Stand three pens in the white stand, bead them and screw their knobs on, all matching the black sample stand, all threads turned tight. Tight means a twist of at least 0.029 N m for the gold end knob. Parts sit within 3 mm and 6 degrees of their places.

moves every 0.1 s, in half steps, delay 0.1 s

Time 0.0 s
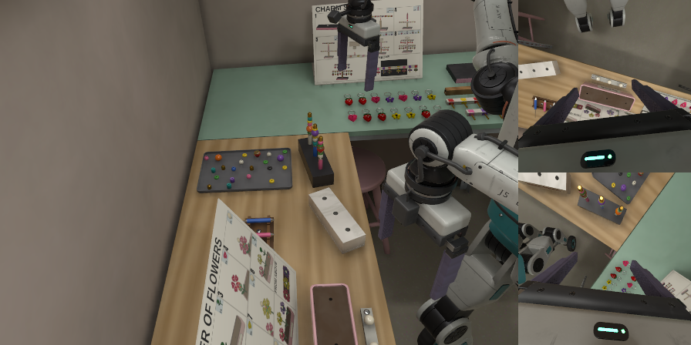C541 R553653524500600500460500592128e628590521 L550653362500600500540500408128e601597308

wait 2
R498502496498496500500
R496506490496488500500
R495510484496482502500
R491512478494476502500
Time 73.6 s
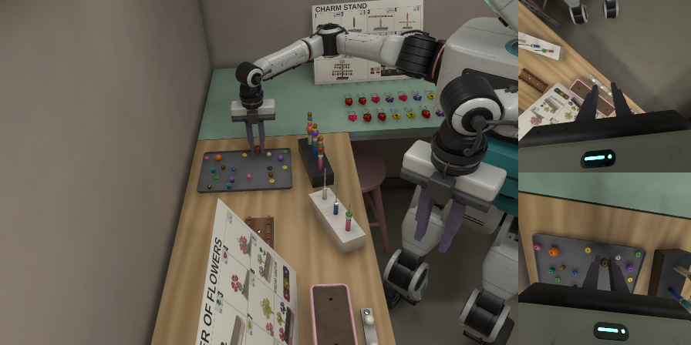C541 R480702512500600500600500497020e540638558 L558643365500600500576500434030e631596363

R551448420e482492487
R553454414
R555456414
R557456414
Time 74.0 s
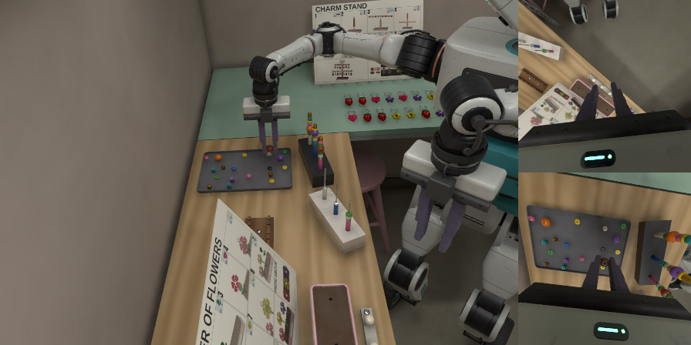C541 R492692494499600500600501497020e536634555 L558643365500600500575500434030e631595363

R555456414
R555456414
R555456414
R555456414
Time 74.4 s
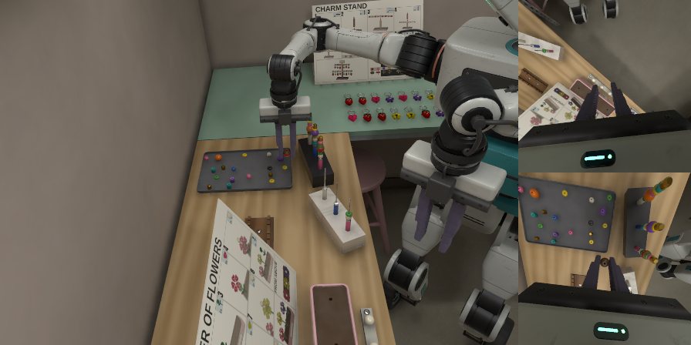C541 R504682476499600500600501497020e527626546 L559643365500600500576500434030e631595363

R555458414
R555462412
R557468410e465438425
R558476408e471432417
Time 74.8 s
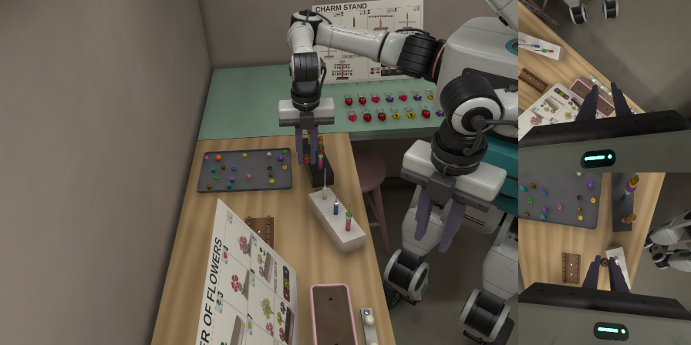C541 R517673456500600501600500497020e517614531 L558643365500600500576500434030e631595363

R558482408e477438409
R560490408e482452403
R558494408e488458399
R551496418
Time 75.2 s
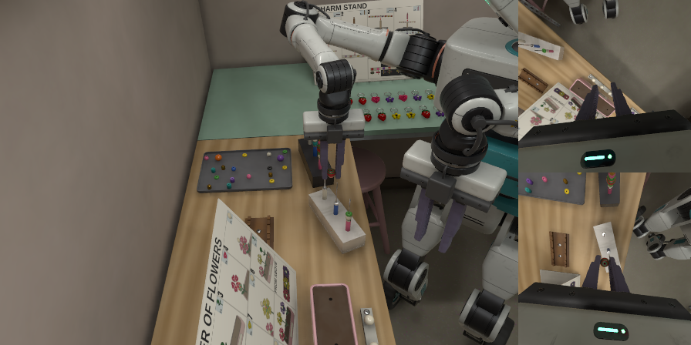C541 R530671437500600501600500497020e513601509 L558643365500600500575500434030e631595363

R538496437
R521498463
hold
R500500496
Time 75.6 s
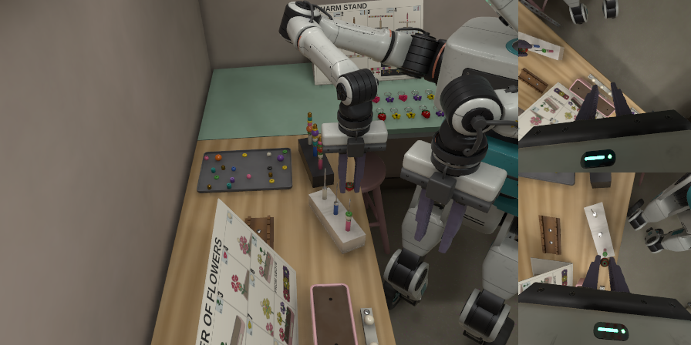C541 R535670428500600500600500497020e513598499 L559643365500600500575500434030e631595363

hold
hold
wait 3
R502510494
R502518490
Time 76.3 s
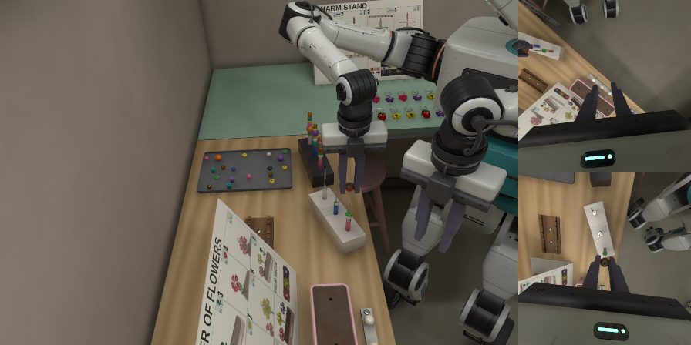C541 R535670427500600500600500497020e513599499 L559643365500600500575500434030e631595363

R502522492
R500520498
R500518500
R500518500
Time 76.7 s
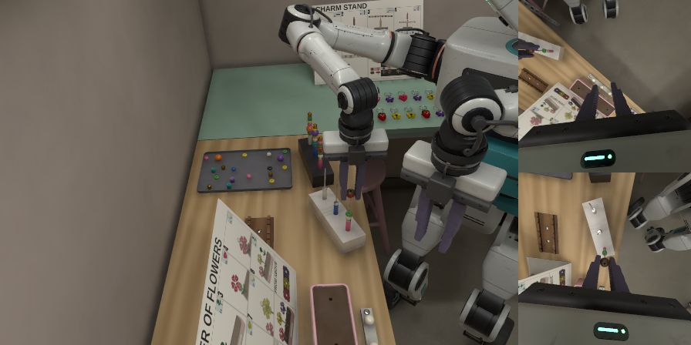C541 R536674426500600500600500497020e513600497 L559643365500600500576500434030e631595363

R500528500
R500540502
R500544502
R500540500e498510494
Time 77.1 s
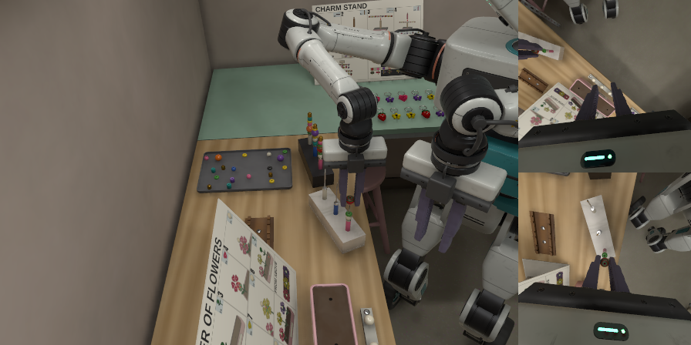C541 R536681426500600500600500497020e512602496 L559643365500600500576500434030e631595363

R500528498
R500514500
R500506502
hold
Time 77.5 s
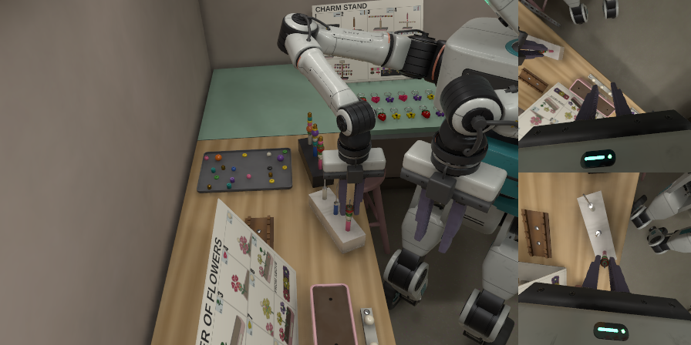C541 R536687426500600500600500497020e511604496 L559643365500600500576500434030e631595363

hold
R500500500500500500510
R500500500500500500509
hold
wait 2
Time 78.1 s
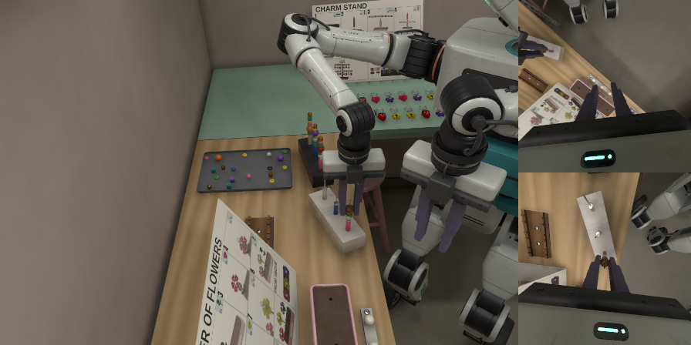C541 R536687426500600500600500497029e511604496 L559643365500600500575500434030e631595363

hold
R500496500
R500480500
R498458500
R494432504
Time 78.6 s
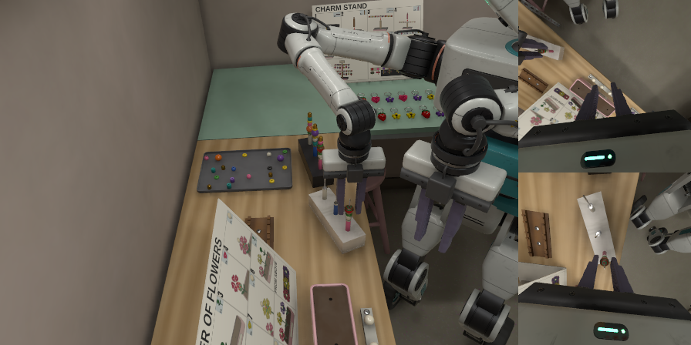C541 R536684426500600500600500497029e512603497 L558643365500600500575500434030e631595363

R484420511
R459448530502502500500
R432486551502504500500e502512564
R420512561500504500500e503524572
